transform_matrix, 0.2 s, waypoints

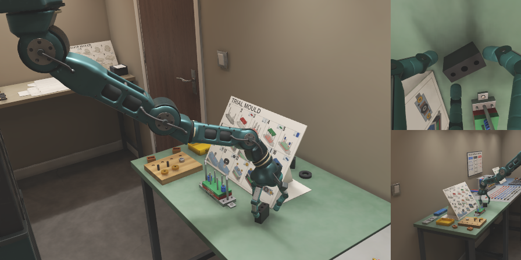R 609 -173 42, -7 0 -100, -82 58 5, 68, tips 0 -37 153, 43 25 153, -34 20 153. Base. Camera -3 -961 746, 40 83 -39, 88 -46 -7
matrix: -0.575 -0.815 -0.067 0.609 -0.817 0.577 -0.004 -0.173 0.042 0.053 -0.998 0.042; gripper: 0.068; thumb: 0.000 -0.037 0.153; index: 0.043 0.025 0.153; middle: -0.034 0.020 0.153
base: 0.000 0.000 0.000

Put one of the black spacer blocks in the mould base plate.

gripper: 0.062; thumb: 0.000 -0.032 0.153; middle: -0.030 0.017 0.153
